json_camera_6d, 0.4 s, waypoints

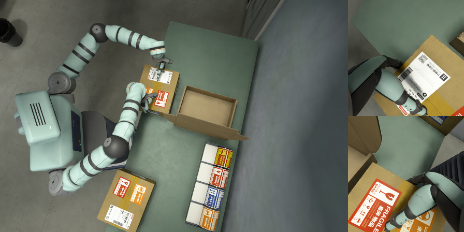R -117 -74 1170, 44 -26 86, -29 87 41, 81, tips 13 -10 103, 20 92 103, 6 96 103. L -77 -246 1201, -16 77 62, -20 59 -78, 81, tips 12 11 103, 19 -96 101, 5 -98 103. Base. Camera 1270, -1 -20 -98
{"right": {"position": [-0.117, -0.074, 1.170], "rotation": [0.849, 0.429, -0.309, -0.290, 0.866, 0.407], "gripper": 0.081, "thumb": [0.013, -0.010, 0.103], "index": [0.020, 0.092, 0.103], "middle": [0.006, 0.096, 0.103]}, "left": {"position": [-0.077, -0.246, 1.201], "rotation": [0.967, 0.247, -0.061, -0.200, 0.587, -0.785], "gripper": 0.081, "thumb": [0.012, 0.011, 0.103], "index": [0.019, -0.096, 0.101], "middle": [0.005, -0.098, 0.103]}, "base": [0.000, 0.000, 0.000]}

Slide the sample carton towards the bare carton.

{"right": {"position": [-0.156, -0.044, 1.163], "rotation": [0.873, 0.391, -0.292, -0.251, 0.873, 0.418], "gripper": 0.078, "thumb": [0.013, -0.010, 0.104], "index": [0.016, 0.086, 0.105], "middle": [0.002, 0.083, 0.106]}, "left": {"position": [-0.127, -0.209, 1.195], "rotation": [0.979, 0.200, -0.044, -0.154, 0.578, -0.801], "gripper": 0.079, "thumb": [0.012, 0.011, 0.103], "index": [0.017, -0.082, 0.106], "middle": [0.003, -0.082, 0.106]}, "base": [0.000, 0.000, 0.000]}
